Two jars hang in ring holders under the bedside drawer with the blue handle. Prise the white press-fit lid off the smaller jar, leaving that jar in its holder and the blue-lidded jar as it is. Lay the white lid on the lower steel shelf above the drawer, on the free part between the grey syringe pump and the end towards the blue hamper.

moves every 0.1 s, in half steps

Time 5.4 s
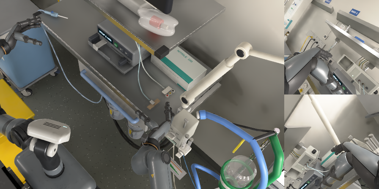C556 R522748401466513593594509533096t517487622i529606624m506607625r482607621e528755262 L404735484597514521519513403096t517513622i529394624m506393625r482393621e349817424

hold
R505490493504498499500 L503504499496498499500
R510476484513498498500 L505510498491496497500
R518466474525496496500 L506516496483494494500
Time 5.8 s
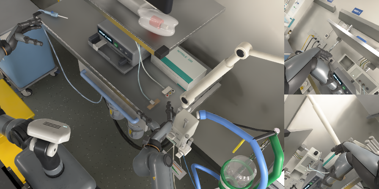C556 R523745399466509594594507534096t517487622i529606624m506607625r482607621e528757261 L404736484597514521520510403096t517513622i529394624m506393625r482393621e348817423

R519460466531494496500 L508520496477494492500
R519462460534492495500 L510522495476492491500
R517464457534492495500 L512526496473490492500
R514472454534490495500 L512528496472490490500
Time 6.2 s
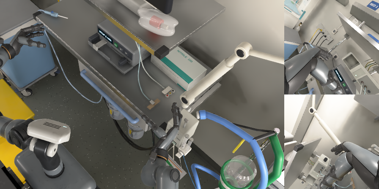C556 R528735390460485590592493540096t517487622i529606623m506607625r482607621e524766254 L407742483596512526527488405096t517513622i529394623m506393625r482393621e346817421

R512478449532488494500 L512528496471488487500
R511488446530488494500 L515530495469488487500
R510496444527488495500 L517532495469488487500
R506502447525488496500e466542475 L517532495471486487500
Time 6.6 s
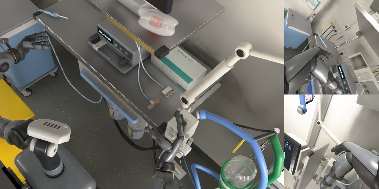C556 R529732378451468581587481545096t517487622i529606623m506607625r482607621e517776247 L410749482594508532533463413096t517513622i529394623m506393625r482393621e344816418

R505510451523488495500e470546478 L515532495471486485500
R500518453522486497500e469540480 L517532495471486485500
R499526455519486500500e466528483 L517532495471488485500
R498532459515486501500 L517534495470488483500
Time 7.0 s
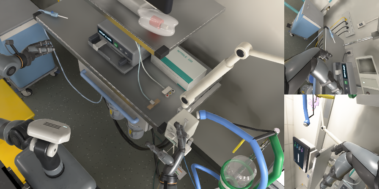C556 R529736367444456570582472549096t517487622i529606623m506607625r482607621e510785243 L413756481591506540536442427096t517513622i529394623m506393625r482393621e343815417

R496536463512486502500 L517536495470486483500
R495540466513484505500 L517536495472486484500
R496542469512484507500 L517536493472486484500
R495544473510484508500 L517534493472486484500
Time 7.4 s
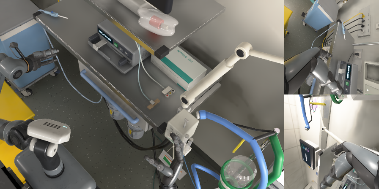C556 R528745360438448559578471556096t517487622i529606623m506607625r482607621e503788241 L417763480587504549534423445096t517513622i529394623m506393625r482393621e343815416

R494546476509484510500 L515534493472486484500
R493548478511484510500 L515536493472486484500
R494548481512484513500 L518538492472486484500
R495546485511484517500 L518536492472486484500
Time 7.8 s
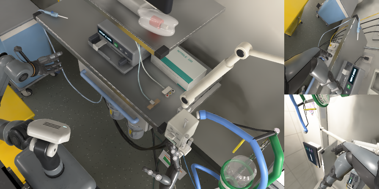C556 R527755355438437547574473562096t517487622i529606623m506607625r482607621e501792240 L420771479582504558528410466096t517513622i529394623m506393625r482393621e342815416

R491546488510484519500 L516536491472486484500
R490546492510482519500 L516536491471486485500
R491548495510482520500 L517538489469484485500
R494548500511484523500 L519538490472484484500
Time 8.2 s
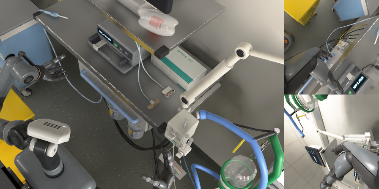C556 R525764352444425534569480569096t517487622i529606623m506607625r482607621e501795241 L423779477575508566519402490096t517513622i529394623m506393625r482393621e343815416

R491546501510482525500 L519536490472486484500
R492544505509482527500 L517536489471486485500
R490544509511482527500 L516536486471486485500
R491542514511482529500 L517534487473486486500
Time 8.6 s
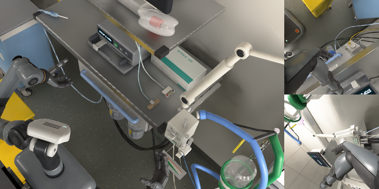C556 R523774353457412520563487576096t517487622i529606623m506607625r482607621e504802244 L427788475569514571508401512096t517513622i529394623m506393625r482393621e344816417

R489540517509482529500 L517534487474488489500
R489538519509482529500 L515532488474488489500
R487538523508482531500 L515530488474488489500
R489538526506482530500 L515530488476488489500
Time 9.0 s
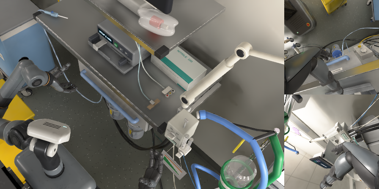C556 R522782357476403510554495584096t517487622i529606623m506607625r482607621e505812249 L430795472563522574497405531096t517513622i529394623m506393625r482393621e344817417

R488536528504482529500 L515530488478488490500
R488536528504482531500 L515528488477490492500
R487538529504482531500 L513526488477490492500
R487540531504482531500 L513528488477490492500
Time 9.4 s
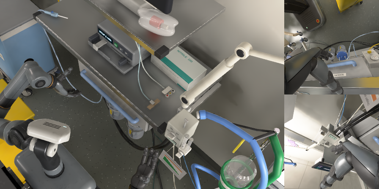C556 R519790363498400505543504590096t517487622i529606623m506607625r482607621e504821254 L433801470559531575488412546096t517513622i529394623m506393625r482393621e345818418

R487542531502484530500 L515528488477490492500
R503502497500500500500 L503492499504502501500
hold
L496488499
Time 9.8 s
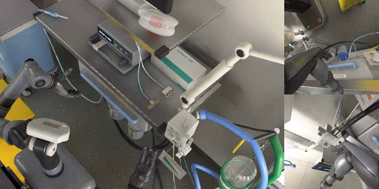C556 R519790364498400505543504590096t517487622i529606623m506607625r482607621e504822255 L433801470559531575487412546096t517513622i529394623m506393625r482393621e346818418

hold
hold
R503500497
R503492497e500490500 L503488497e500490500
R503474497e500474500 L503472497e500474500
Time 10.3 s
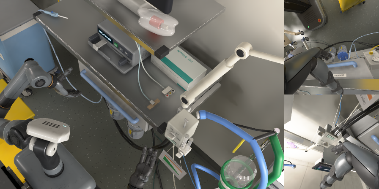C556 R520789364499400505543504590096t517487622i529606623m506607625r482607621e504822255 L433800469559531575487412546096t517513622i529394623m506393625r482393621e346818418

R503456497e501458498 L503456499e499458502
R498448499e501454498 L499450502e500452506
R497450501e501456498 L499450502e500454506
R500456500e500458500 L500456500e501458503
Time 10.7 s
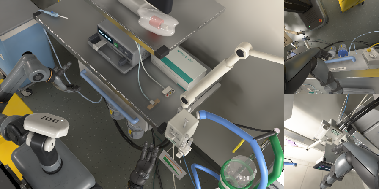C556 R519778363498400505543504590096t517487622i529606623m506607625r482607621e504813255 L433789470559531575487412546096t517513622i529394623m506393625r482393621e346808419

R503460499e500458500 L501458498e501460498
R500468500e499460502 L500468500e499464491
R500484500e499472502 L500484500e498476489
R500496500
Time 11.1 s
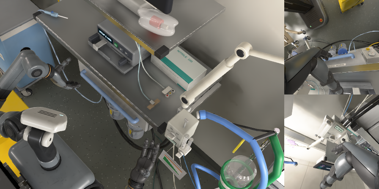C556 R520773363498400505543504590096t517487622i529606623m506607625r482607621e504805255 L433784469559531575487412546096t517513622i529394623m506393625r482393621e345800418

hold
hold
hold
R495510509501496509500 L503504497494496498500
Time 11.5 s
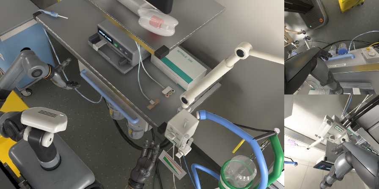C556 R520773364499400505542504590096t517487622i529606623m506607625r482607621e504805255 L433784469558531575487412546096t517513622i529394623m506393625r482393621e345801418

R492522516505494517500 L506510494489492494500
R489532524506492524500 L510516491486488493500
R485536529506490530500 L512518490482488491500
R480538533507488532500 L514520490480488491500
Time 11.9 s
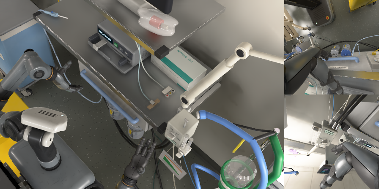C556 R517780369518402500535507593096t517487622i529606623m506607625r482607621e500812260 L435787467554537576478419555096t517513622i529394623m506393625r482393621e346801418

R477538534507486532500 L515522488480486491500
R476538536506486532500 L515524488479486493500
R476540536504486531500 L515524488481488493500
R474540537502484530500 L515524488481488493500
